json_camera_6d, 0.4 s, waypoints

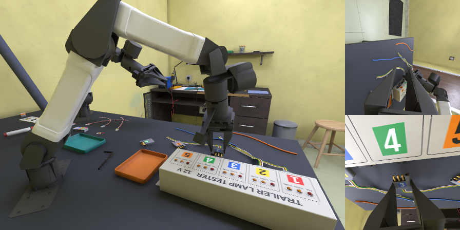R 129 97 466, 21 82 52, -91 -2 40, 32. L -38 -155 749, 82 57 -11, 38 -67 -64, 25. Camera 279, -2 -96 -30
{"right": {"position": [0.129, 0.097, 0.466], "rotation": [-0.344, 0.565, -0.750, -0.914, -0.019, 0.405], "gripper": 0.032}, "left": {"position": [-0.038, -0.155, 0.749], "rotation": [0.438, -0.480, 0.760, 0.377, -0.669, -0.640], "gripper": 0.025}}

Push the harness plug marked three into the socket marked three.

{"right": {"position": [0.168, 0.105, 0.443], "rotation": [-0.390, 0.558, -0.732, -0.892, -0.034, 0.450], "gripper": 0.022}, "left": {"position": [-0.038, -0.155, 0.749], "rotation": [0.439, -0.480, 0.760, 0.376, -0.670, -0.640], "gripper": 0.025}}
